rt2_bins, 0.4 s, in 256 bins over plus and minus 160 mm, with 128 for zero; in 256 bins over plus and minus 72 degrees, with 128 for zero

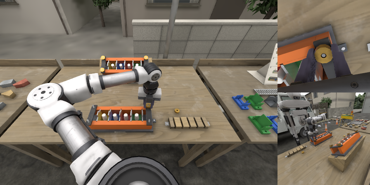R 631 -53 87, 0 1 -100, -10 -100 -1, 27. Base. Head 0 45. Camera 251 0 572, 71 0 -71, 0 -100 0

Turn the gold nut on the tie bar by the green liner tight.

0 128 128 128 128 128 48 203 128 128 128 128 128
